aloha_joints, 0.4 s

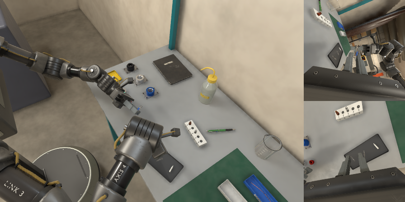R joints 70 65 -67 104 -75 -12 -50, 543 -422 111, 35 14 -92, -7 -98 -18, 24. L joints 39 -7 -49 69 -32 5 -96, 539 -254 134, 18 -98 0, -53 -10 84, 11. Torso joints 768. Camera 342 -683 822, 33 51 -80, 85 -53 1
[0.686, -0.117, -0.854, 1.204, -0.561, 0.081, -1.674, 0.10, 1.226, 1.133, -1.168, 1.819, -1.309, -0.218, -0.868, 0.22, 0.768]

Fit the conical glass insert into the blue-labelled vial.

[0.688, -0.113, -0.864, 1.207, -0.552, 0.083, -1.700, 0.08, 1.303, 1.071, -1.425, 1.768, -1.277, -0.369, -0.786, 0.22, 0.768]
